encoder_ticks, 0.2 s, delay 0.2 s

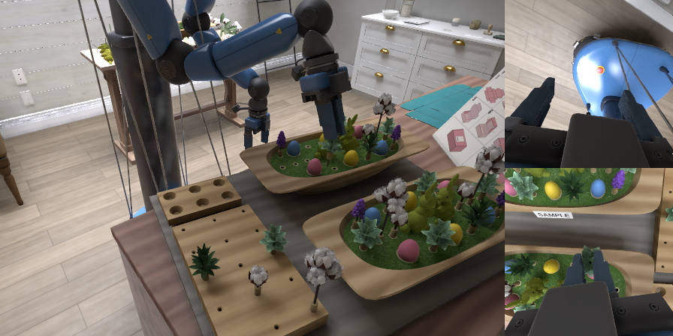R joints -19 20 98 -14 -97 30, 603 -90 1006, 40 -11 -91, -26 -96 0, 16. L joints 2 -29 92 0 -62 -2, 198 220 682, 0 0 -100, 0 -100 0, 94. Torso joints 755. Base. Camera 826 -700 1339, -47 68 -57, 81 59 2
1829,2279,3162,1888,943,2391,16,2073,1713,3092,2048,1338,2023,94,755,0,0,2048

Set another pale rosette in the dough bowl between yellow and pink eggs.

1764,2290,3102,1878,986,2440,15,2070,1713,3093,2048,1338,2026,94,755,0,0,2048
